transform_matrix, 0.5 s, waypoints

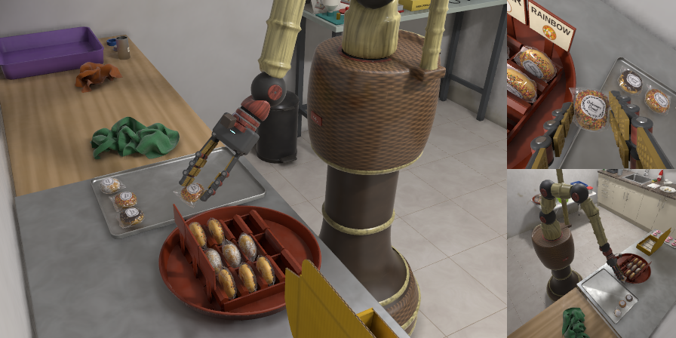R 670 245 94, 70 9 -70, 46 -82 35, 46. Base. Camera 980 1226 778, -36 -77 -53, -90 43 -1
matrix: 0.544 0.457 0.704 0.670 0.572 -0.816 0.088 0.245 0.614 0.355 -0.705 0.094; gripper: 0.046
base: 0.000 0.000 0.000

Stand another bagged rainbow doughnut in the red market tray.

matrix: -0.187 0.717 0.672 0.646 0.980 0.085 0.182 0.290 0.073 0.692 -0.718 0.104; gripper: 0.045
